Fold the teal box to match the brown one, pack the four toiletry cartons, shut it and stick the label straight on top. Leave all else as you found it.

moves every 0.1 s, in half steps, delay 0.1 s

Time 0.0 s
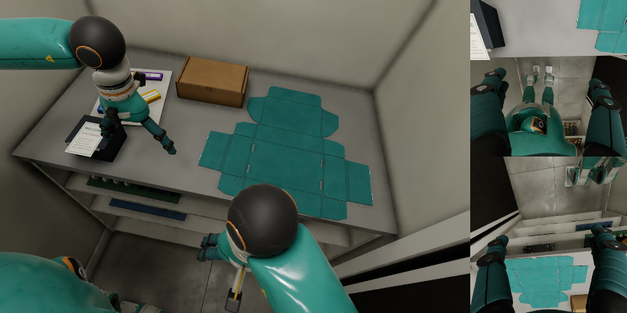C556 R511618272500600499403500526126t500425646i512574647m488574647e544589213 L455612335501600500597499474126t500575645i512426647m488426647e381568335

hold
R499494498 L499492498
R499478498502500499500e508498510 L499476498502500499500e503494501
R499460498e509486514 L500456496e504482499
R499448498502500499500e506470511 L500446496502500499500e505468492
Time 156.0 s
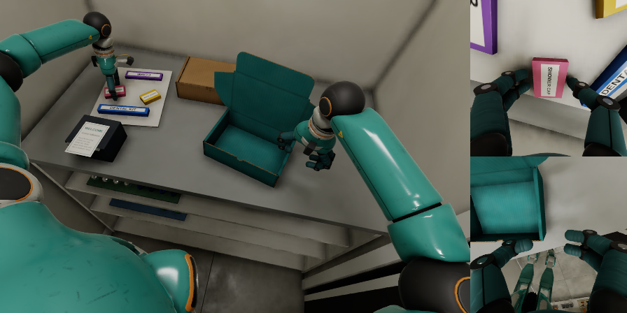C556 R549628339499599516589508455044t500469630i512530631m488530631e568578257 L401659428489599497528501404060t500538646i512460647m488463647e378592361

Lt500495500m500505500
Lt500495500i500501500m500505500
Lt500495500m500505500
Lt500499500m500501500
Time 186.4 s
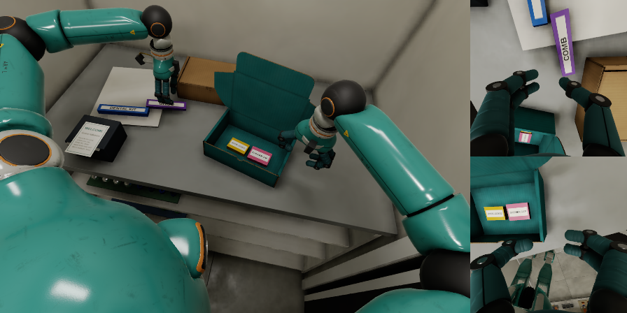C556 R550628340498599516589509455044t500469630i512530631m488530631e576577260 L457640404500600500522500598038t500529646i512473647m488474647e387584378

L464520535500472500500
L466518530500476500500
L471514526500478500500
L479510519500484500500
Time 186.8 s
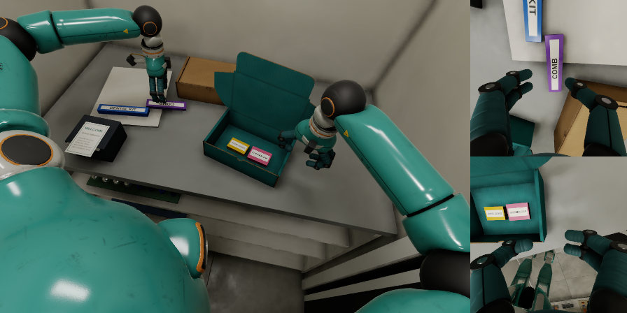C556 R550628340498599516589509455044t500469630i512530631m488530631e576577260 L449644412500600500501500600052t500535646i512466647m488466647e384583376

L489506511500492500500
hold
hold
hold
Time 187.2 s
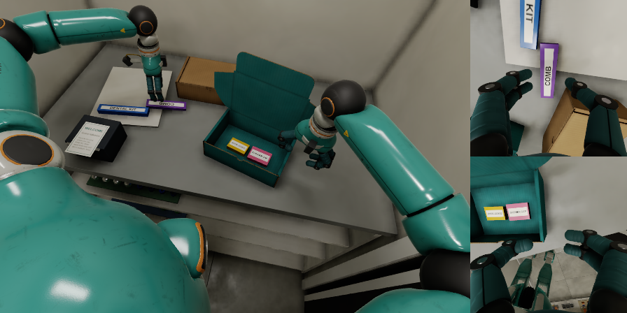C556 R550628340498599516589509455044t500469630i512530631m488530631e576577260 L446646414500600500493500600052t500535646i512466647m488466647e382583376

L500500500
L500504500
L498524501500498500500
L498542501
L498548501
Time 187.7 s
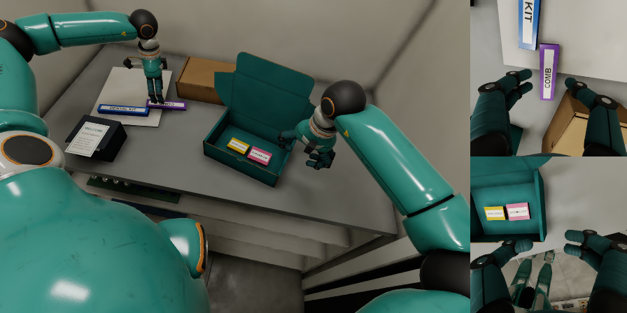C556 R550628340498599516589509455044t500469630i512530631m488530631e576577260 L446649414500600499492500600052t500535646i512466647m488466647e382584376

L498544501
L500532500
L500520500
L500516500
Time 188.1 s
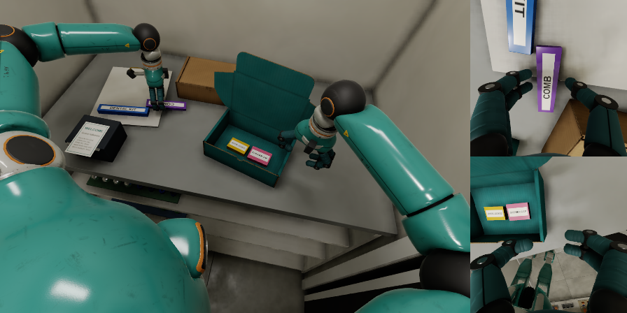C556 R550628340498599516589509455044t500469630i512530631m488530631e576577260 L446658415500600500492500600052t500535646i512466647m488466647e383587376

L500514500
hold
hold
L500506500500500500500
hold
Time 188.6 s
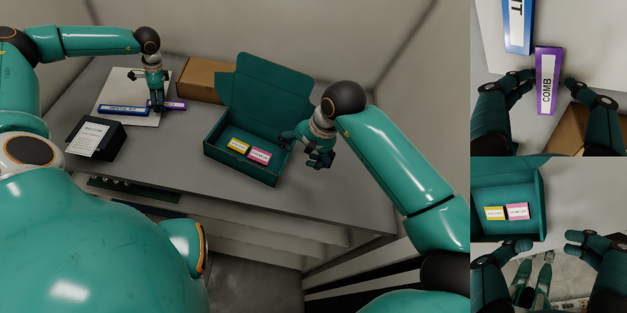C556 R550629340498599516589509455044t500469630i512530631m488530631e576577260 L446659415500600500492500600052t500535645i512466646m488466647e383588377

Lt500495500i500505500m500505500
hold
Lm500505500
Lt500495500m500505500
Lt500495500m500505500
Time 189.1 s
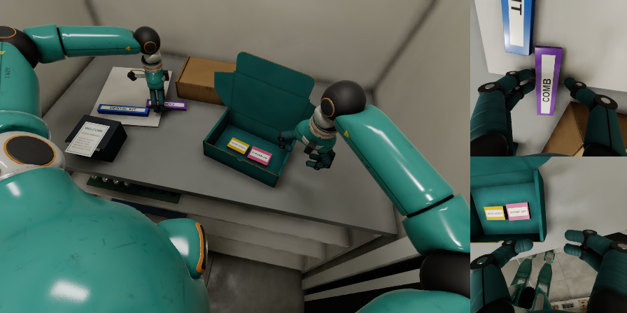C556 R550629340498599516589509455044t500469630i512530631m488530631e576578260 L446659415500600500492500600048t500534646i512466647m488470647e383588376

L499506498m500505500
Lt500494500i500499500m500505500
Li500499500m500505500
Lm500506500
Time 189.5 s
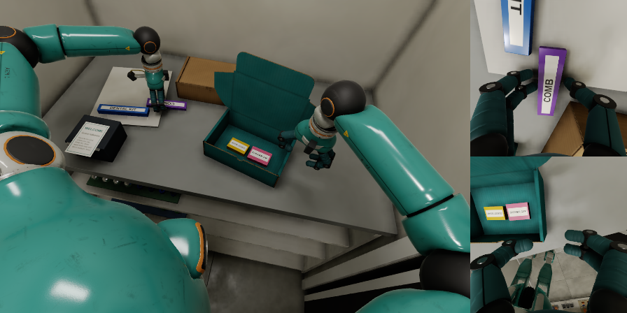C556 R550629340498599516589509455044t500469630i512530631m488530631e576578260 L446659415500600501492499600044t500533646i512467647m488476647e383588376

Lt500494499m500506500
Lt500494499m500506500
Lm500503499
Lt500495499i500503500
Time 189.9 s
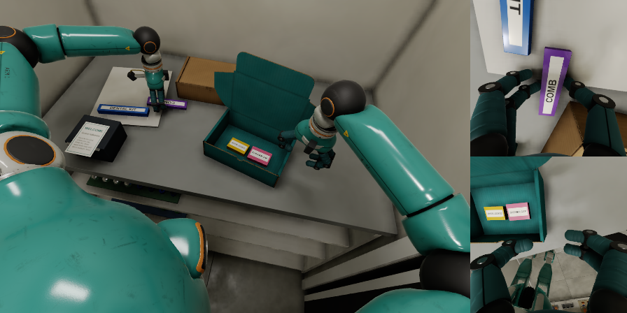C556 R550629340498599516589509455044t500469630i512530631m488530631e576577260 L446659415500600501492499600041t500532646i512467646m488481647e383588376

Lt500491498i500506499m500505498
Lt500487497i500509499m500508497
hold
Lt500488497m500510497
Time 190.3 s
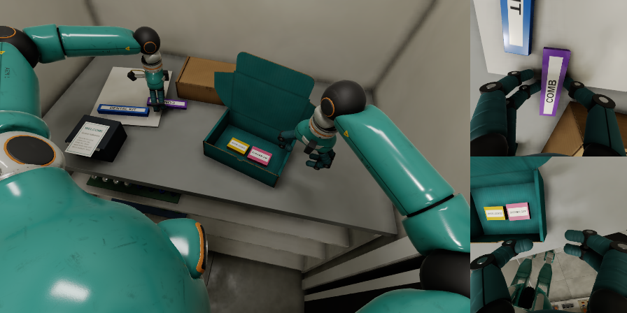C556 R550629340498599516589509455044t500469630i512530631m488530631e576577260 L446659415500600501492499600037t500530645i512471646m488481647e383588376

Lt500488497i500503499
L500502496m500511497
L500492496i500502500
L499472498
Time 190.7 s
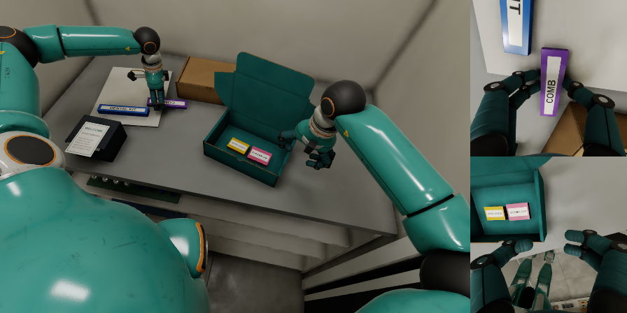C556 R550628340498599516589509455044t500469630i512530631m488530631e576577260 L446659415500600501492499600033t500529645i512476645m488481647e383588376

L501434502t500490498i500501500m500513496
L507410495500502500500
L523412476500512500500
L539432455498524501500
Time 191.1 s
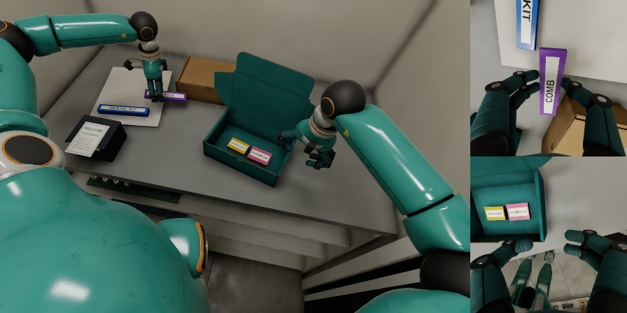C556 R550628340498599516589509455044t500469630i512530631m488530631e576577260 L447647414500600500493500600031t500527645i512477645m488480647e382584376

L556462438498534501500
L567488429500538500500
L572498425500540500500e541510519
L574500425498540501500
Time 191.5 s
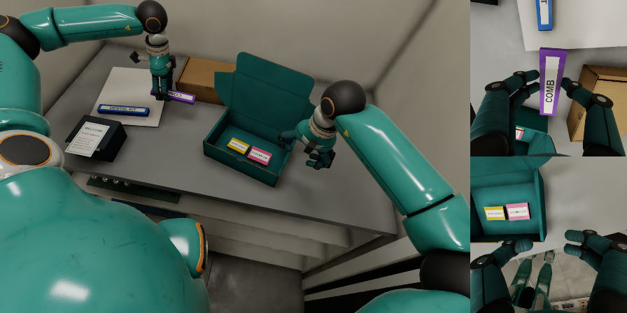C556 R550628340498599516589509455044t500469630i512530631m488530631e576578260 L460637399500600501521499598031t500527645i512478645m488480647e390584379

L575500428498534501500
L581502437499528498500t500491498m500515495
L589502447499518498500
L596502455500508500500
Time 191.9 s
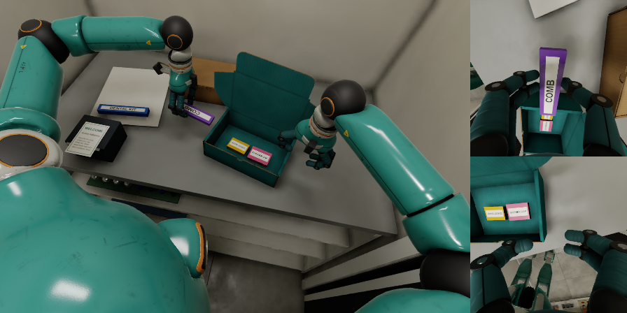C556 R550628340498599516589509455044t500469630i512530631m488530631e576577260 L475637386500600500542500591031t500527645i512478645m488480647e401587383

L596502461500504500500
L597502463
L598502465
L597502467
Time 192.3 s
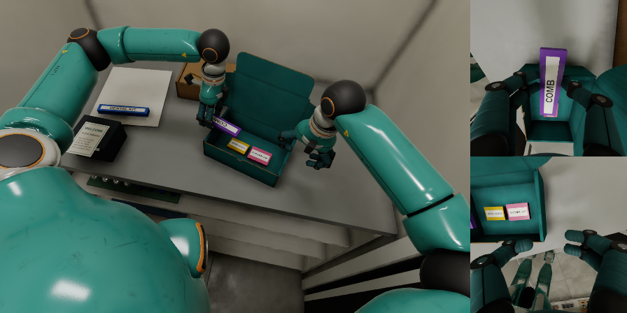C556 R550628340498599516589509455044t500469630i512530631m488530631e576578260 L497637376500600500546500589031t500527645i512478645m488480647e424592385

L590502468
L579502472
L551502483
L522500491
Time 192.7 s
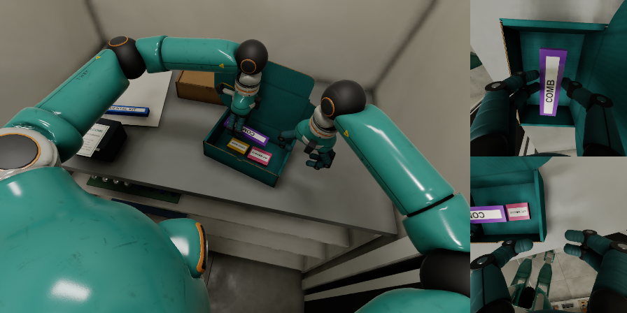C556 R550628340498599516589509455044t500469630i512530631m488530631e576578260 L517638369500600500546501589031t500527645i512478645m488480647e444593381

L506500498
hold
L500500500
hold
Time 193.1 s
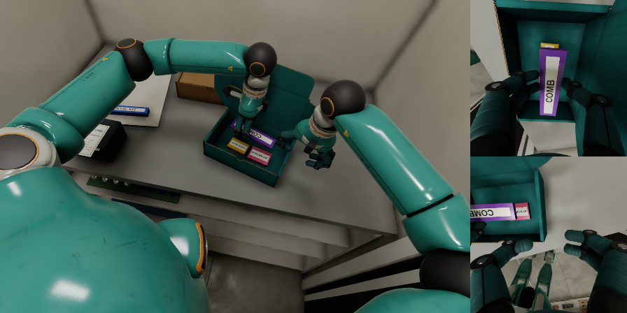C556 R550628340498599516589509455044t500469630i512530631m488530631e576578260 L520638368500600500546500589031t500527645i512478645m488480647e447593380

L500502500499500498500
L496512501493498488500
L493526503490498480500
L493544503492500486500
L498554501
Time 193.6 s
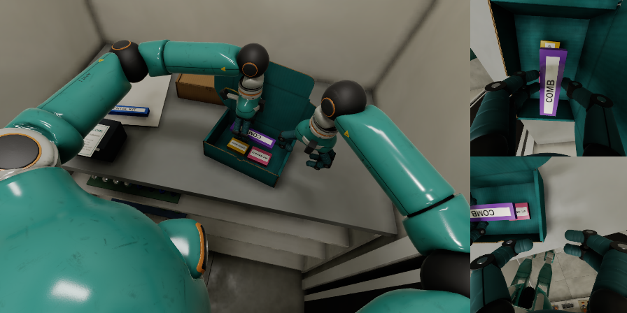C556 R550628340498599516589509455044t500469630i512530631m488530631e576578260 L519640368508600496545500589031t500527645i512478645m488480647e442596381

L502558499499500498500
L502554499
L499538498
L500524500
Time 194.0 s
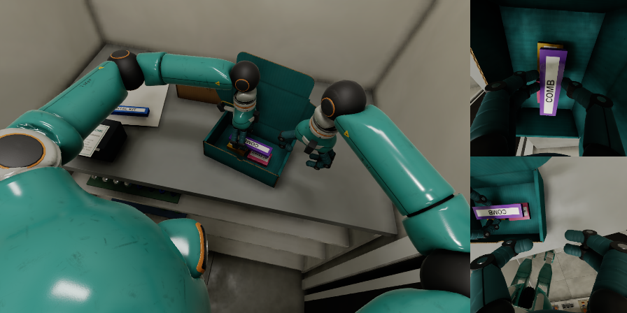C556 R550629340498599516589509455044t500469630i512530631m488530631e576578260 L519652369511599495545500589031t500527645i512478645m488480647e439602381

L500518500
L500516500
L500508500
hold
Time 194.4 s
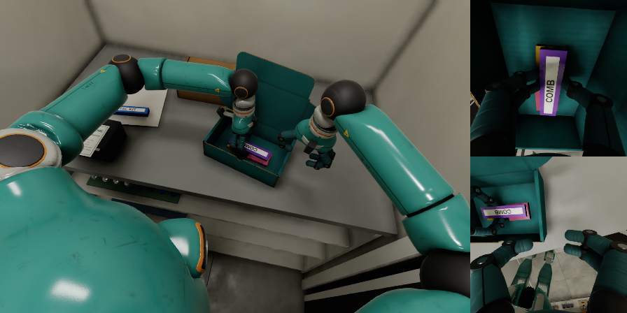C556 R550628340498599516589509455044t500469630i512530631m488530631e576577260 L519657369511599495545500589031t500527645i512478645m488481647e439604381

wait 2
Lt500493498m500509497
L500502500t500498499m500503499
Lt500501500i500499500m500499500
L500500500t500502500i500497500m500498500
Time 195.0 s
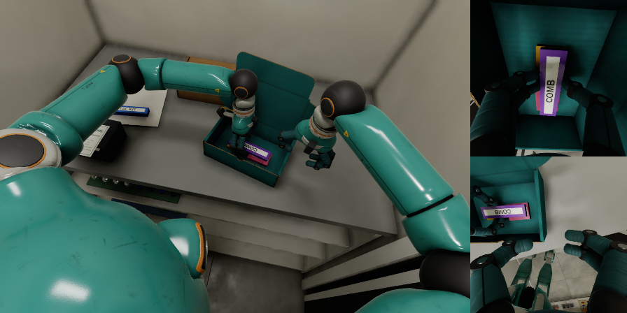C556 R550629340498599516589509455044t500469630i512530631m488530631e576578260 L519657369511599494545500589032t500528645i512478645m488480647e439605381

L500496500t500503500i500496500m500496500
L500484500t500504500i500494501m500494500
L501454502t500504500m500489500
L500428500t500501500i500496502m500491500
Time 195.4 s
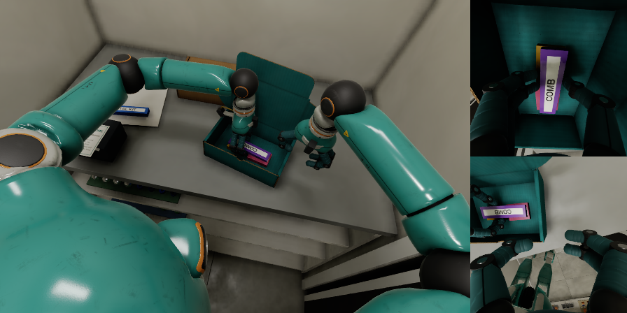C556 R550629340498599516589509455044t500469630i512530631m488530631e576578260 L519655369511599495545500589039t500531646i512474645m488477647e439604381

L500418500i500497501m500495499
L498422501500504500500t500499500
L496448500504526500500
L490478495508550499500i500499500
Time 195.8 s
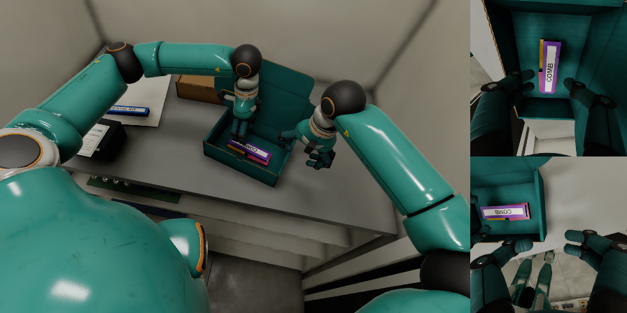C556 R550628340498599516589509455044t500469630i512530631m488530631e576578260 L519639369511599495546500589046t500533646i512470646m488469646e440595382

L487490494508560499500
L488490496508560499500
L490488495510560498500
L488490496510560498500
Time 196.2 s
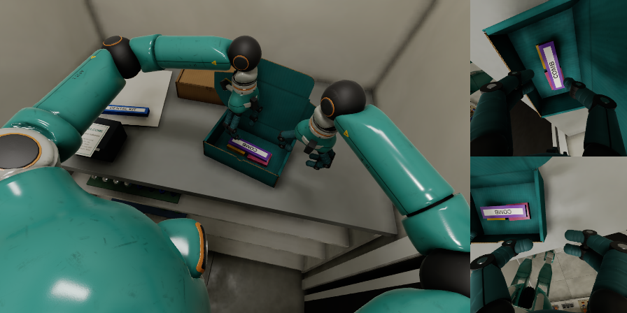C556 R550629340498599516589509455044t500469630i512530631m488530631e576578260 L517635368510599497578494562046t500533646i512470646m488469646e439593382

L487490494510560498500
L487490494510560498500
L488490496510560498500
L488490496508560499500
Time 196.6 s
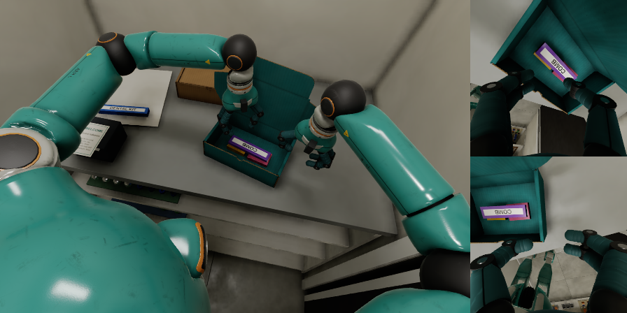C556 R550628340498599516589509455044t500469630i512530631m488530631e576578260 L514632367511599501597489520046t500533646i512470646m488469646e437591383

L487490494508560499500
L487490494510560498500
L488490496510560498500
L488490496510560498500
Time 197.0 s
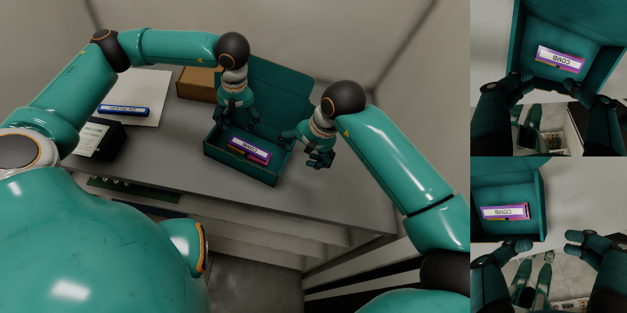C556 R550628340498599516589509455044t500469630i512530631m488530631e576578260 L511630366513599503596488473046t500533646i512470646m488469646e434590383

L487490494508560499500
L488490496508556499500
L493494498506534500500
L497500499
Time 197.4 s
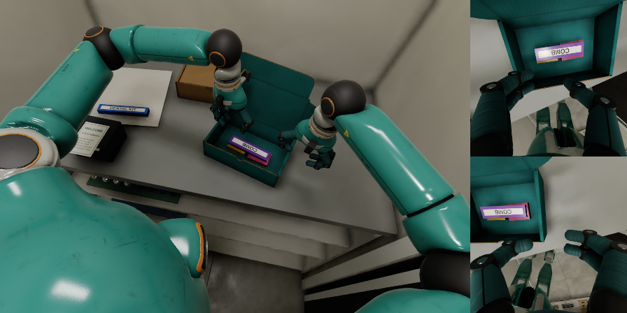C556 R550628340498599516589509455044t500469630i512530631m488530631e576578260 L509628365516599504574491434046t500533646i512470646m488469646e430589384

L500502500500502500500
L500500500
hold
hold
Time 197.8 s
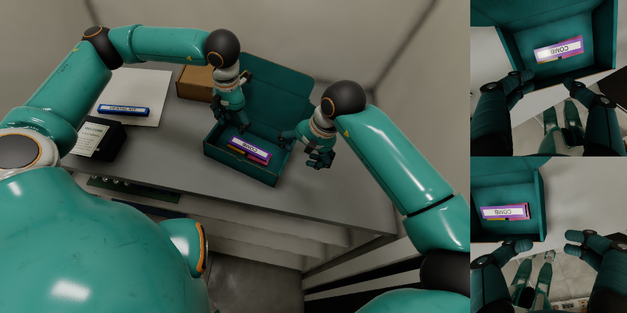C556 R550629340498599516589509455044t500469630i512530631m488530631e576578260 L508627364516599504570491430046t500533646i512470646m488469646e430589384

hold
B500499505
B500496518
B500491535
B501487549
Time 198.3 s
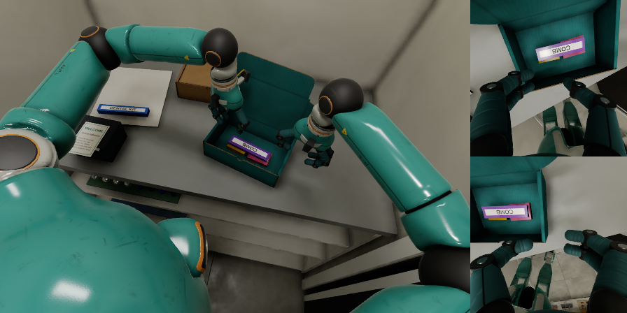C556 R548628341498599516590509457044t500469630i512530631m488530631e577578262 L506627365516599504572491431046t500533646i512470646m488469646e427589383

B501485558
B501484561
B501486557
B501489546
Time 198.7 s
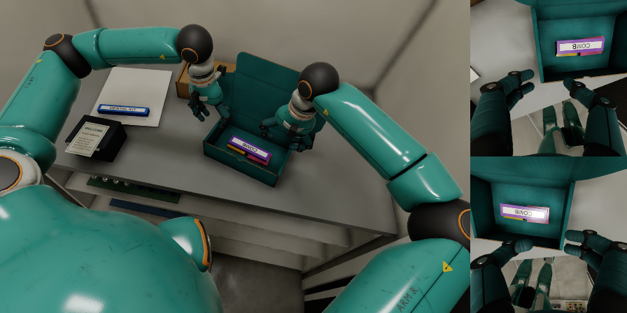C556 R537629352495599515596509473044t500469630i512530631m488530631e579578279 L492627368515599507583491445046t500533646i512470646m488469646e411589372

B501492530
B500497512
hold
hold
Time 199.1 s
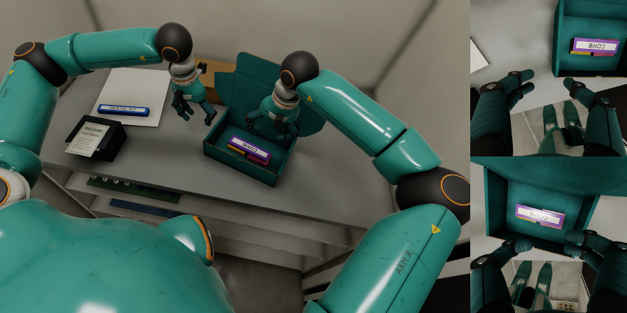C556 R531629357494599515598509483044t500469630i512530631m488530631e579578289 L484627369514599508588491453046t500533646i512470646m488469646e403589365

hold
hold
hold
L488534507500488500500
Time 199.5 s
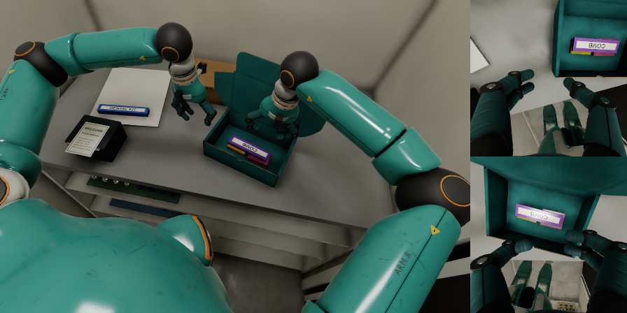C556 R530628357494599515598509482044t500469630i512530631m488530631e579578288 L484627369514599508588491453046t500533646i512470646m488469646e403589366

L469562514500474500500
L451548523498460501500
L439518532499448503500
L434504534499442503500
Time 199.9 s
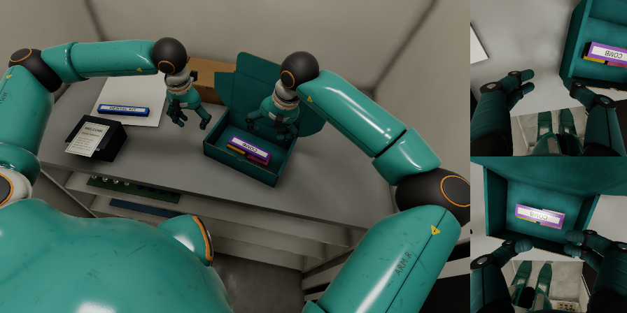C556 R530629357494599515598509482044t500469630i512530631m488530631e579578288 L477636372512599510595492470046t500533646i512470646m488469646e397593364

L434502534499440503500
L434500534499442503500
L433500536497442503500
L433500536497442503500
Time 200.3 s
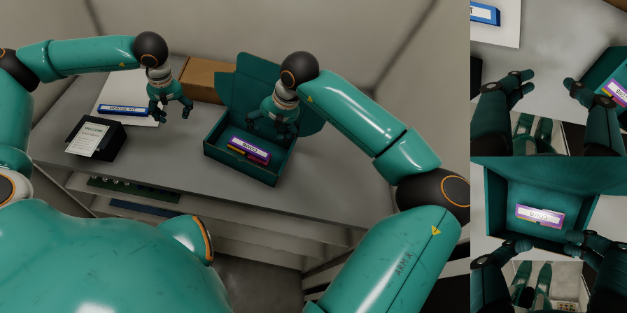C556 R530628357494599515598509482044t500469630i512530631m488530631e579578288 L463637380505599513599493514046t500533646i512470646m488469646e386591361

L434500534499442503500
L434498534499442503500
L434500534499442503500
L433500536499440503500
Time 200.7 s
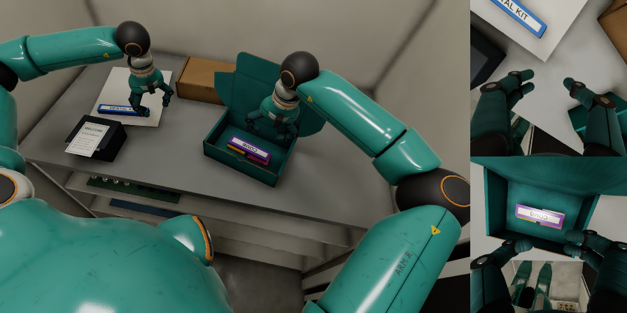C556 R530628357494599515598509482044t500469630i512530631m488530631e579578288 L447637388498599511583495556046t500533646i512470646m488469646e378589358

L433500536499442503500
L433500536497442503500
L434500536497442503500
L434502536500442504500
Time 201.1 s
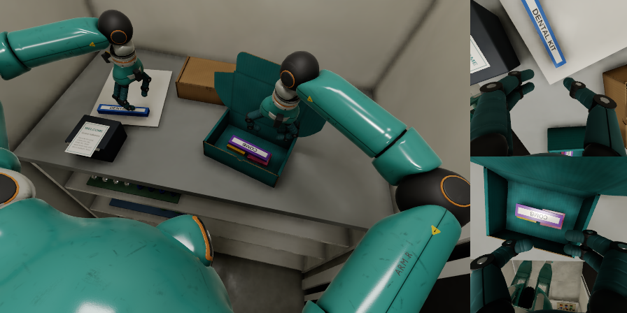C556 R530628357494599515598509482044t500469630i512530631m488530631e579578288 L432637396492599507550498587046t500533646i512470646m488469646e372587354

L436508533500444504500
L448528526499456503500
L466544517501472502500
L481536512501484502500
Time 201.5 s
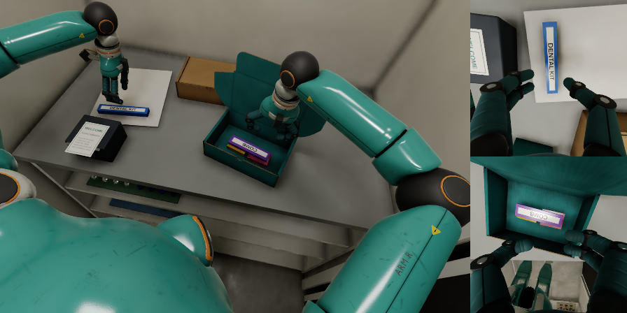C556 R530628357494599515598509482044t500469630i512530631m488530631e579578288 L417641403488599501508500600046t500533646i512470646m488469646e369588352

L491520505500492500500
hold
L500502500
L500500500500500500500
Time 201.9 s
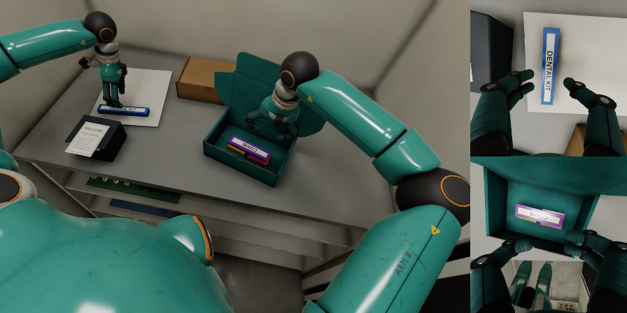C556 R530628357494599515598509482044t500469630i512530631m488530631e579578288 L416645404488599500503500600046t500533646i512470646m488469646e369589352

hold
L500504500
L501522502
L501540502
L499548503
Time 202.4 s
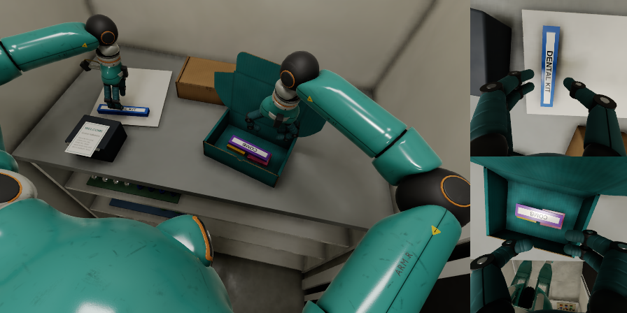C556 R530628357494599515598509482044t500469630i512530631m488530631e579578288 L416649404488599500503500600046t500533646i512470646m488469646e369590352

L498546501
L500534500
L502522499
L500516500
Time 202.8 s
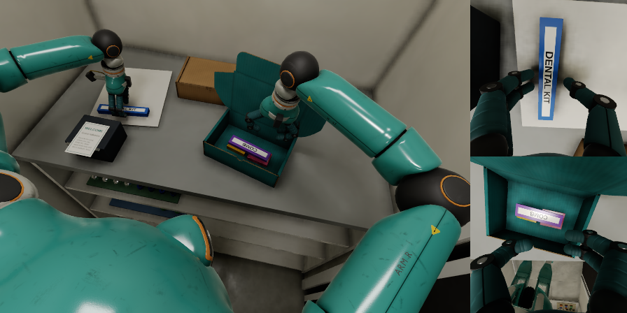C556 R530628357494599515598509482044t500469630i512530631m488530631e579578288 L415657405488599500503500600046t500533646i512470646m488469646e369593352

L500514500
L500508500
Lm500500501
hold
hold
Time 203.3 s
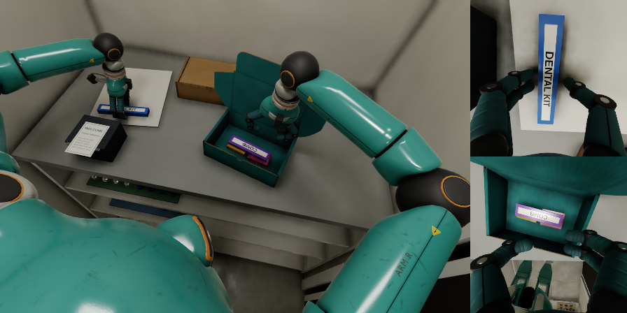C556 R530628357494599515598509482044t500469630i512530631m488530631e579578288 L415659405488599500503500600046t500533646i512470646m488469646e369594352

Lt500495500i500504501m500504501
hold
Lt500495500i500504500
Lt500495500i500506500m500505500
Lt500495500i500506500
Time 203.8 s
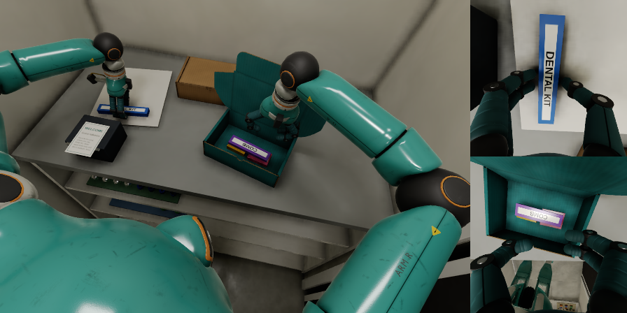C556 R530629357494599515598509482044t500469630i512530631m488530631e579578288 L415659404488599500503501600039t500528646i512473647m488470646e369594352

Lt500495500
Lt500495500i500505500m500505500
Lt500495500i500506500
Lt500500499i500501500
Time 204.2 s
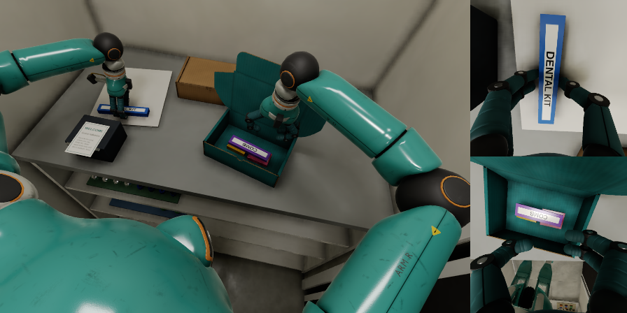C556 R530629357494599515598509482044t500469630i512530631m488530631e579578288 L416659404488599500503501600031t500523646i512478647m488471646e369594352

Lt500497499i500503499m500501500
Lt500493498i500506498m500504499
Lt500489497i500509497m500507499
Lt500488497i500510497m500508499
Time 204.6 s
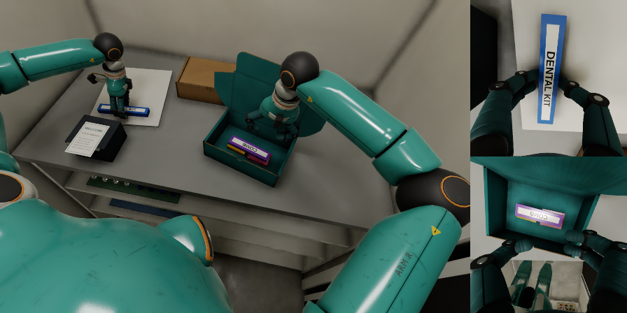C556 R530629357494599515598509482044t500469630i512530631m488530631e579578288 L416659404488599500503500600029t500522645i512479647m488472646e369594352

Li500511497m500508499
L499498503t500490497i500512496
L498488501i500513496
L500458500m500504499
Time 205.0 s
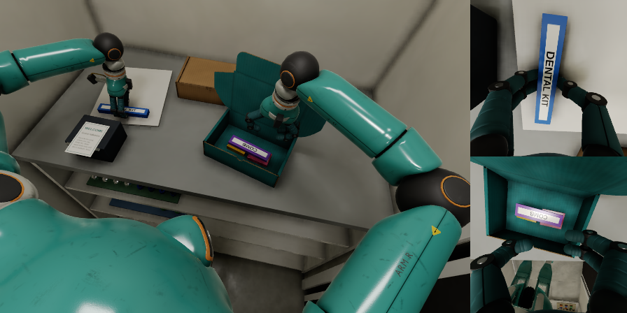C556 R530629357494599515598509482044t500469630i512530631m488530631e579578288 L416659404488599500503500600025t500519645i512478647m488476646e369594352

L502418499
L517404494500502500500e508460503
L545418483500508500500
L570446476500512500500
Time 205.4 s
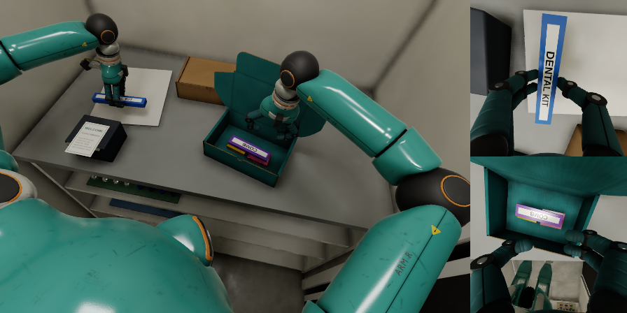C556 R530628357494599515598509482044t500469630i512530631m488530631e579577288 L417644404488599501503500600025t500519645i512478647m488476646e369588352

L589478468498516501500
L597494463498518501500
L601500462500518500500
L599500462500516500500e562500528
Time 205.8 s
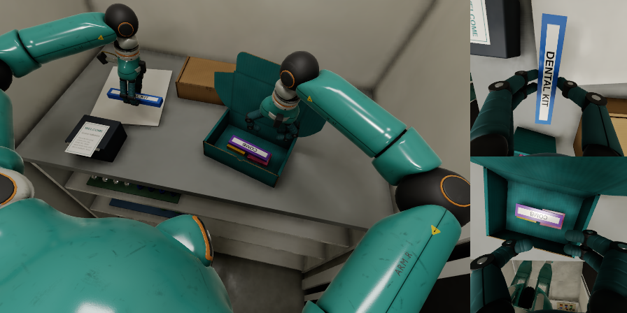C556 R530629357494599515598509482044t500469630i512530631m488530631e579577288 L435637397488599502515500599025t500519645i512478647m488476646e379588358

L599502462500516500500e568490526
L601500462500518500500e573494523
L599500462500518500500e575486518
L599502462499518498500e580488514
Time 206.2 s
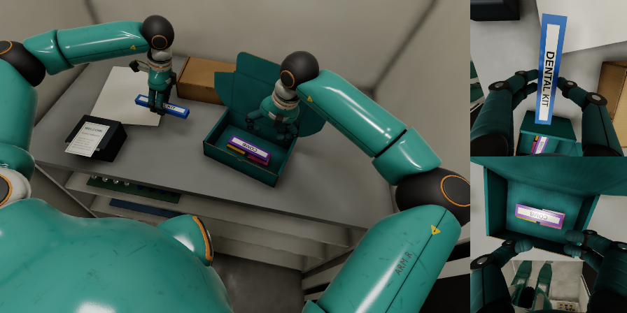C556 R530628357494599515598509482044t500469630i512530631m488530631e579577288 L458637389488599504528500596025t500519645i512478647m488476646e394588364

L600498464499518498500
L600502464500516500500
L600504464500514500500e591486502
L599500467499510498500e590478496
